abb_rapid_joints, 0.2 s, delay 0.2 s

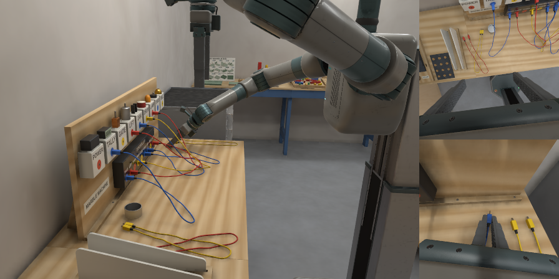R joints 61 54 -88 83 26 -42 76, 768 -481 17, 69 -17 -71, -24 -97 0, 12. L joints 116 44 -88 107 -66 103 -114, 531 227 457, 0 0 -100, 0 -100 0, 128. Torso joints 787. Base. Camera 438 1114 583, 8 -95 -31, -100 -8 1
T_ROB_R: MoveAbsJ [60.5,54.2,-88.2,82.7,26.0,-42.2,75.9], vmax, fine, tool0;
T_ROB_R: g_MoveTo 11.7;
T_ROB_L: MoveAbsJ [115.9,43.8,-88.1,106.9,-66.0,103.1,-113.8], vmax, fine, tool0;
T_ROB_L: g_MoveTo 128.0;
Set_torso [786.7];
Set_base [0.0,0.0,0.0];

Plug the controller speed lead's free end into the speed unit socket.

T_ROB_R: MoveAbsJ [65.9,60.7,-89.0,94.4,30.6,-46.9,72.4], vmax, fine, tool0;
T_ROB_R: g_MoveTo 0.0;
T_ROB_L: MoveAbsJ [116.0,43.9,-88.1,107.0,-65.9,103.1,-113.7], vmax, fine, tool0;
Set_base [0.1,0.0,0.0];
